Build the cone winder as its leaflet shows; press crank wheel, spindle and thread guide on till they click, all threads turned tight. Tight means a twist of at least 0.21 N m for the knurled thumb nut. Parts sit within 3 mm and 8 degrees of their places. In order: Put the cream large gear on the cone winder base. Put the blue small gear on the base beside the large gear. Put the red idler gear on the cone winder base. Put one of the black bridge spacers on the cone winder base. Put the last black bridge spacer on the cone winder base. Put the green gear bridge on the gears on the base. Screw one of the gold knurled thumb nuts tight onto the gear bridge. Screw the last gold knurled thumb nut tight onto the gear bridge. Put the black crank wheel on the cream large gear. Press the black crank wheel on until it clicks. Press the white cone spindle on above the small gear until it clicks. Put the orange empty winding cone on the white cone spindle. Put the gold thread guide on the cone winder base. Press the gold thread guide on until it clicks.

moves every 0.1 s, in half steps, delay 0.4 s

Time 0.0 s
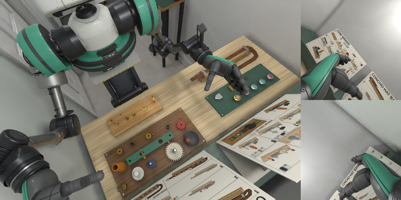C565 R472571234600499504504524403096t515488623i521606624m504606625r487607622l472604602e399642288 L552609310492504400400502508096t515512623i521394624m504394625r487393622l472396602e504668415

hold
B499502500
B496507500
B493515500
B489522500
B486529500
B483534500
B481539500
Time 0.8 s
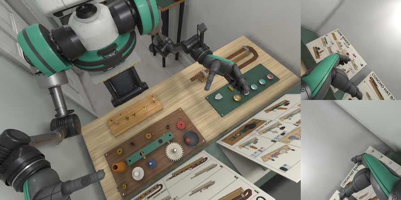C565 R473571234600499504504524403096t515488623i521606624m504606625r487607622l472604602e400642289 L553609311492504400400502508096t515512623i521394624m504394625r487393622l472396602e505668416

B479542500
B479544500
B478544500
B478543500
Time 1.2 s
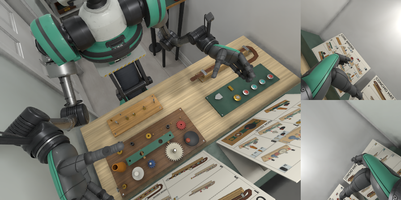C565 R481571248600499504504524403096t515488623i521606624m504606625r487607622l472604602e407642300 L561609324492504400400502508096t515512623i521394624m504394625r487393622l472396602e512668427

B480541500
B482538500
B484533500
B487527500
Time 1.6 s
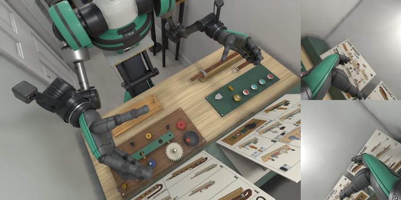C565 R492571265600499504504524403096t515488623i521606624m504606625r487607622l472604602e418642317 L573610342492504400400502508096t515512623i521394624m504394625r487393622l472396602e523668444

B490520500
B493513500
hold
hold
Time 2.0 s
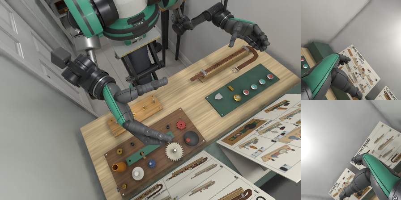C565 R502571280600500504504524403096t515488623i521606624m504606625r487607622l472604602e427642332 L582610357492504400400502508096t515512623i521394624m504394625r487393622l472396602e533668460

hold
hold
hold
hold
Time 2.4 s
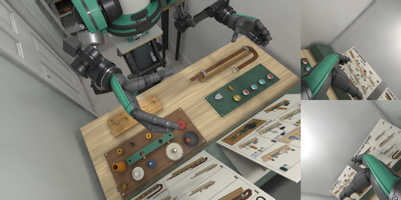C565 R504571285600499504504524403096t515488623i521606624m504606625r487607622l472604602e431642338 L585609361492504400400502509096t515512623i521394624m504394625r487393622l472396602e536668465

R499492502 L499494502e486500487
R497480501e511482505 L498478499e463496466
R497462501e517466510 L498460499e450482451
R500452500e519454511 L500452500e449468448
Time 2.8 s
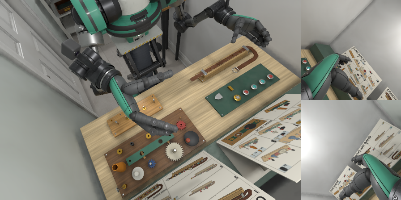C565 R504571284600499504504524403096t515488623i521606624m504606625r487607622l472604602e431642338 L584609360492504400400502508096t515512623i521394624m504394625r487393622l472396602e536668465

R500450500e517452510 L501452503e454460452
R502458501e514458513 L499458502e456460462
R502474501e511470514 L500472500e458464472
R501492498e510488511 L501490498e465480475
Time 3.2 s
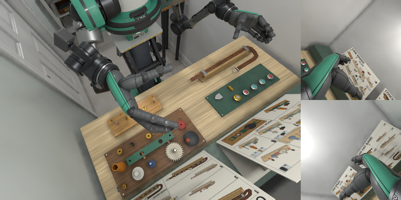C565 R504565284600499504504524403096t515488623i521606624m504606625r487607622l472604602e433638339 L584603360492504400400502509096t515512623i521394624m504394625r487393622l472396602e530667459

Re508500506 Le481496485
hold
hold
hold
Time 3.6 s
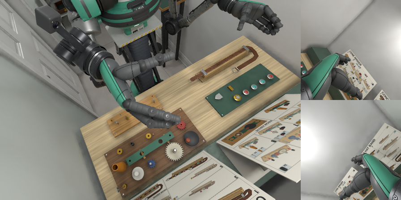C565 R504557284600499504504524403096t515488623i521606624m504606625r487607622l472604602e436629341 L584596361491504400400502509096t515512623i521394624m504394625r487393622l472396602e521659450

hold
Ri499500500m500491500r500498500
Ri497500500m500470494r500475500l501490505
Ri495500500m501448474r501445484l504460505
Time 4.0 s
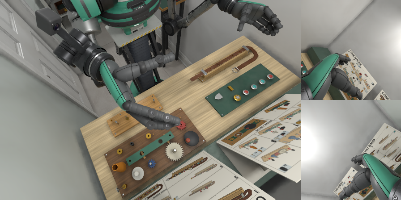C565 R504558284600499504504524403096t515488623i521606624m504606625r487607622l472604602e437629342 L584596360491504400400502509096t515512623i521394624m504394625r487393622l472396602e519658448

Ri495500500m502450454r502442458l507438483
Rm502472458r502464448l506450456
Rr501489463l503478457
Rr501499485l500498475
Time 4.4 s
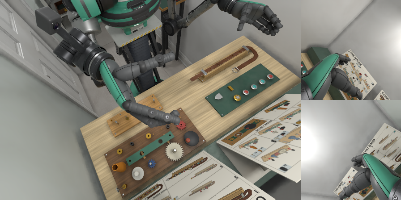C565 R504558284600499504504524403092t515488623i519606624m504584622r487589622l473598606e437629342 L584596360491504400400502509096t515512623i521394624m504394625r487393622l472396602e519658448

Rm500499498r501500496l500500494
Ri500498501l500500496
R496504500499498502500t500506502i500488502r500500499
R490510502498498505500t500511501i500483501
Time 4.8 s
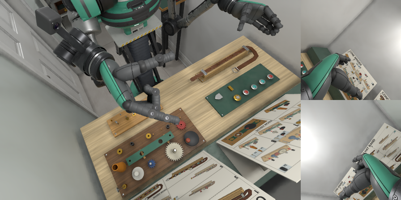C565 R504558284600499504504524403072t515488623i515605624m506544576r490540568l479538565e437629342 L584596360492504400400502509096t515512623i521394624m504394625r487393622l472396602e519658448

R478522505493494510500t500511501i500487500
R468534507491490516500t500511500i500490500
R456548509488488521500t500511500i500489500
R449556510487486525500t500512500i500487500
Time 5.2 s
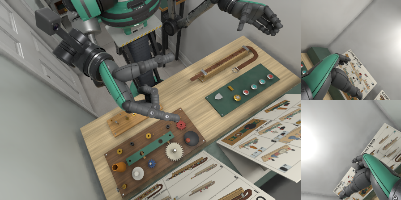C565 R503559284600500504504524403064t515491624i515597626m506543574r490540566l478539560e437629342 L584596360491504400400502509096t515512623i521394624m504394625r487393622l472396602e519658448

R446560513486484526500t500511500i500495500
R446560513485484528500t500510500i500496500
R446560513485484528500t500503500i500494500
R446560513485484528500t501519497i503476495m500500498r500500498l501501498
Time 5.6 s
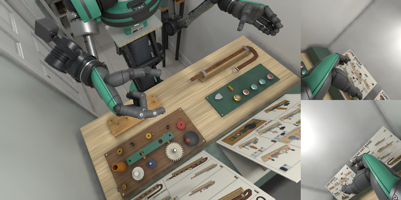C565 R496567286599514510508517402041t515506625i515581625m506543574r490540566l478539559e430632342 L584596360491504400400502509096t515512623i521394624m504394625r487393622l472396602e519658448

R446560513485484528500t500502500i500499500m500501500r499500500l501500500
R447560515485484528500t499500500i499507501m500500501r500500501
R447560515485484528500t499494501m500500501l500500501
R448562514485484528500
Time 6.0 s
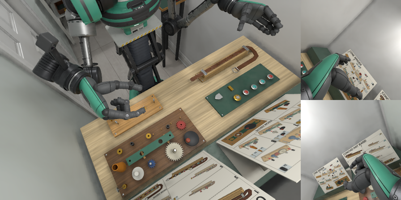C565 R484581289592535518516508402026t515516625i515572625m506543574r490540566l478539559e418636345 L584596360491504400400502509096t515512623i521394624m504394625r487393622l472396602e519658448

R448562514485484528500
R448562514485484528500
R449560514485484528500
R449562514485484528500
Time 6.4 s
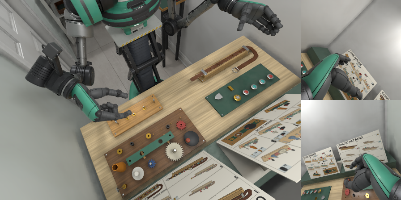C565 R472595292580555523526501404024t515519624i515574626m506543574r490540566l479539559e406638349 L584596360491504400400502509096t515512623i521394624m504394625r487393622l472396602e519658448

R449562516485484528500
R447562515485484528500e467508533
R449562516485484528500
R449562514485484528500
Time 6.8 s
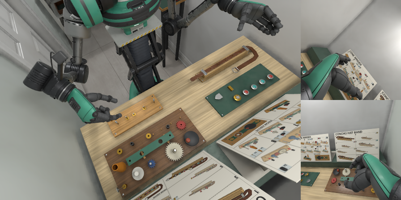C565 R461610295564573523537497407025t515519625i515574626m506543574r490540566l479539559e397640355 L584596360491504400400502509096t515512623i521394624m504394625r487393622l472396602e519658448

R449562514485484528500
R449564516485484528500
R450564517485484528500
R450564517485486528500
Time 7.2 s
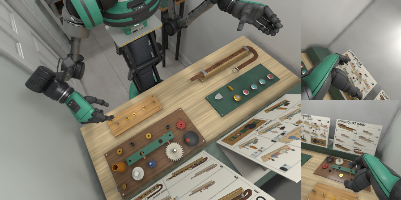C565 R449624298545587520548495413025t515519625i515574626m506543574r490540566l479539559e389642362 L584596360491504400400502509096t515512623i521394624m504394625r487393622l472396602e519658448

R453560516488486527500
R458552514487488523500
R469540510490490517500
R479528508494494513500
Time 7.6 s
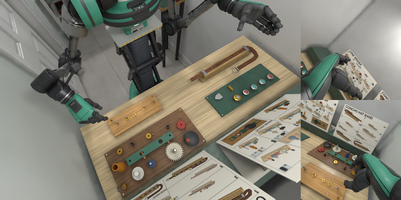C565 R437638301524596513559496419025t515519625i515574626m506543574r490540566l479539559e382643372 L584596360491504400400502509096t515512623i521394624m504394625r487393622l472396602e519658448

R488514503497496507500
hold
R500500500
hold
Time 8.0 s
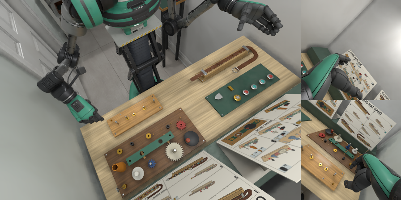C565 R428648303509599507566499424025t515519625i515574626m506543574r490540566l479539559e377643381 L584596360491504400400502509096t515512623i521394624m504394625r487393622l472396602e519658448

hold
E491495
E470485
E449475
E443472
E457479
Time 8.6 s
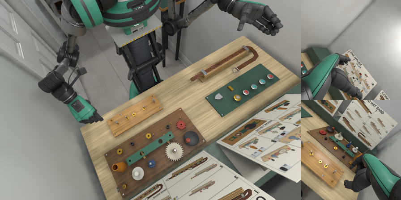C565 R427650304506600506566500425025t515519625i515574626m506543574r490540566l479539559e376643383 L584596360491504400400502509096t515512623i521394624m504394625r487393622l472396602e519658448

hold
hold
hold
hold
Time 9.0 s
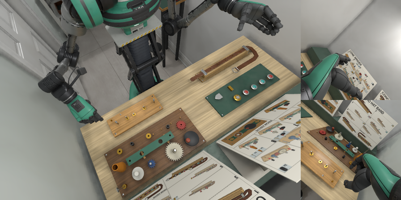C565 R427650304506600506566500425025t515519625i515574626m506543574r490540566l479539559e376643383 L584596360491504400400502509096t515512623i521394624m504394625r487393622l472396602e519658448

hold
hold
R511500496500502500500
R525500488502504498500t500502500i500499500
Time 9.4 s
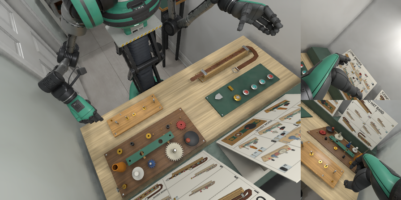C565 R427650304506600506566500425025t515519625i515574626m506543574r490540566l479539559e376643383 L584596360491504400400502509096t515512623i521394624m504394625r487393622l472396602e519658448

R545500478503508496500t500507499i500494499m500500499r500500499
R563500469503512494500t500502500i500498500m500501500r499500500
R580500462503516492500m500500501r499500500
R591500458503518492500m500500501r500500501e549508444
R596500455502518490500
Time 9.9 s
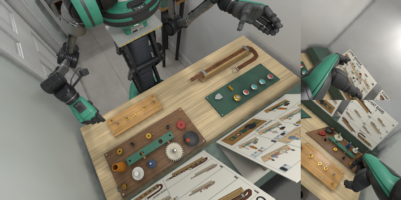C565 R431650302507600507565500424023t515520625i515574626m506543574r490540566l479539559e377643381 L584596361492504400400502509096t515512623i521394624m504394625r487393622l472396602e519658448

R598500455502518490500
R598500455504520491500
R598500455504520491500r500500499
R598500455502520490500
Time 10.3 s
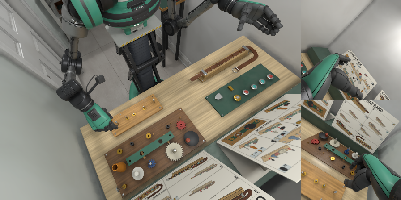C565 R449650294513599509556500417021t515522625i515572626m506544575r490540566l479539559e384644370 L584596360492504400400502508096t515512623i521394624m504394625r487393622l472396602e519658448

R598500455502518490500
R596500455504518491500
R593504456504518491500
R586516461501518492500
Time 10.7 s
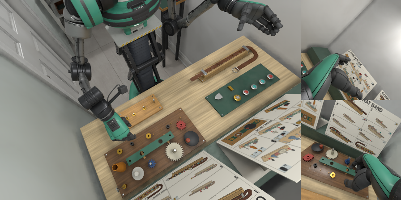C565 R470650284521597510544500410021t515522625i515572626m506544575r490540566l479539559e398644359 L584596360492504400400502508096t515512623i521394624m504394625r487393622l472396602e519658448

R578528465501516492500
R564546471499514492500
R551560477499510494500
R540566483499508496500
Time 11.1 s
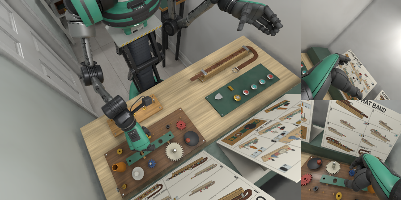C565 R490651275528595510532501405021t515522625i515572626m506544575r490540566l479539559e415642351 L584596360492504400400502508096t515512623i521394624m504394625r487393622l472396602e519658448

R531560485499508496500
R522546490
R515530495
R506514499500502498500
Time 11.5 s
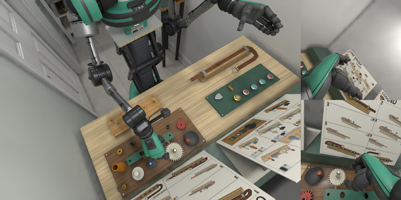C565 R503661269533594509524501403021t515522625i515572626m506544575r490540566l479539559e427640350 L584596360492504400400502509096t515512623i521394624m504394625r487393622l472396602e519658448

hold
hold
R504510503
R509520504
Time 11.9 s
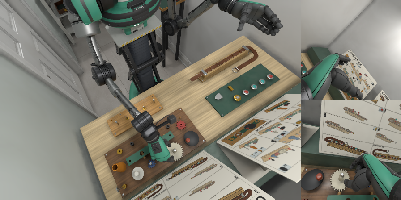C565 R508669267535593508521500402021t515521625i515572626m506544575r490540566l479539559e431641351 L584596360492504400400502509096t515512623i521394624m504394625r487393622l472396602e519658448

R515532505e502500500
R517540505e497496495
R514540503e498498498
R512534502t501503500i500496500e506500501
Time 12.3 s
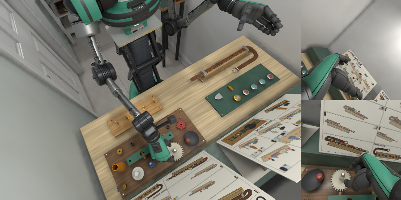C565 R508671267535593508520500402021t515521625i515572626m506544575r490540566l479539559e431641351 L584596360492504400400502509096t515512623i521394624m504394625r487393622l472396602e519658448

R509522504t501506500i500494500
R506510503t500505500i500494500
R502504500t500505500i500494500
Rt500505500i500494500
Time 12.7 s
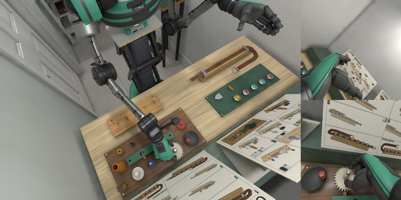C565 R512679268535593508521500402021t515522625i515572626m506544575r490540566l479539559e432640351 L584596360492504400400502509096t515512623i521394624m504394625r487393622l472396602e519658448

Rt500505500i500494500
Rt500504500i501494500
Rt500504499i501495499
Rt501512496i502487495m500500497r500500498l500500498
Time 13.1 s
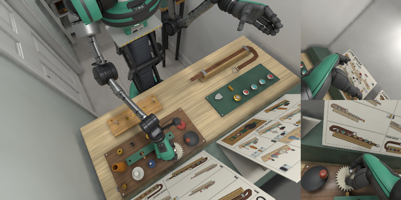C565 R513681268535593508520500402011t515528625i515565626m506544575r490540566l479539559e433641352 L584596360492504400400502509096t515512623i521394624m504394625r487393622l472396602e519658448

Rt502520493i503480492r500500497
Rt502523491i504478490m500500497r500500497l501500497
Rt502524492i504478491m500500497r500500497
Rt502523492m500500497r500500497l501501498
Rt503522492i499477490m500500497r500500497l501501498
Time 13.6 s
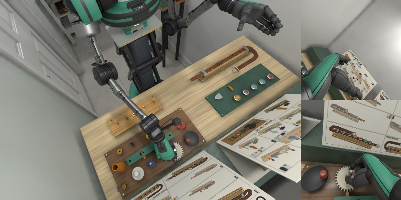C565 R513681268535593508520500402007t515530625i516560626m506544574r490540565l479539559e433641352 L584596360492504400400502509096t515512623i521394624m504394625r487393622l472396602e519658448

Rt504522492m500500497r500500497l500500498
R498494500t505522492m500500497l500500498
R498482502i495477489m500500497r500501497l500500498
R497466506t508513496i492482492m500500497l500501498
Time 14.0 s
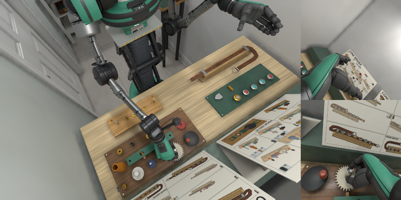C565 R513681268535593508520500402005t514532624i520560626m506544570r490540561l479539556e433641352 L584596360492504400400502509096t515512623i521394624m504394625r487393622l472396602e519658448

R494448513t510507499i494489496m500500497
R483440527t509511497i501491497m500501498r499501499l500501499
R472442544t503515496i501489497l500501499
R461456560t500517495i502487496r500501499
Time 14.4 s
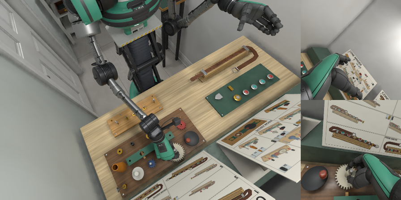C565 R513680268535593508520500402002t511535623i523559626m506544566r490540558l479540553e432641351 L584596360491504400400502509096t515512623i521394624m504394625r487393622l472396602e519658448

R454472573t499518494i503483494r500502499
R447488580t499518494i504479492
R446496586t499520493i504477491
R445498589t499521492i504476490
